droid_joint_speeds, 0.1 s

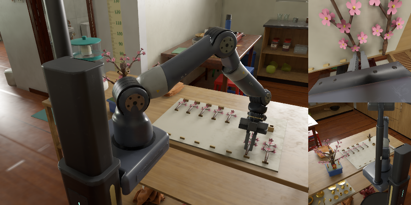R joints 40 70 63 -18 68 149, 388 -362 797, -44 -1 -90, 2 -100 0, 10. Torso joints 543. Base. Camera -543 -474 1449, 76 48 -44, 52 -85 -3

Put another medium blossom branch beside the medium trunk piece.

[-0.11, -0.40, 0.39, 0.01, -0.06, -0.11, 1.00, -0.001, 0.000, 0.000, 0.00]
